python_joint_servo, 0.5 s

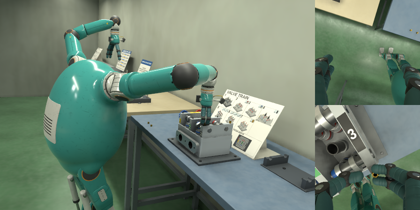R joints 73 106 -60 117 106 -85 162, 350 -419 1033, 1 0 -100, -66 -76 -1, 13, tips 0 -15 129, 12 14 131, -12 16 131. L joints 166 97 -130 94 -60 111 -68, 339 429 1255, 0 0 -100, 0 -100 0, 126, tips 0 75 145, 12 -74 147, -12 -74 147. Torso joints 483. Base. Camera -559 -1203 1400, 61 76 -24, 79 -61 7
right.servo_j([1.272, 1.851, -1.053, 2.046, 1.847, -1.486, 2.822])
right.gripper.move(0.013)
right.move_thumb(0.000, -0.015, 0.129)
right.move_index(0.012, 0.014, 0.131)
right.move_middle(-0.012, 0.016, 0.131)
left.servo_j([2.901, 1.700, -2.274, 1.640, -1.048, 1.937, -1.178])
left.gripper.move(0.126)
left.move_thumb(0.000, 0.075, 0.145)
left.move_index(0.012, -0.074, 0.147)
left.move_middle(-0.012, -0.074, 0.147)
torso.move(0.483)
base.move(0.000, 0.000, 0.000)

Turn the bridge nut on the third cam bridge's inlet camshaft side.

right.servo_j([1.238, 1.915, -1.068, 2.025, 1.876, -1.462, 2.731])
right.gripper.move(0.014)
right.move_thumb(0.000, -0.016, 0.129)
right.move_index(0.012, 0.016, 0.130)
right.move_middle(-0.012, 0.015, 0.130)
left.servo_j([2.897, 1.691, -2.274, 1.639, -1.043, 1.932, -1.176])
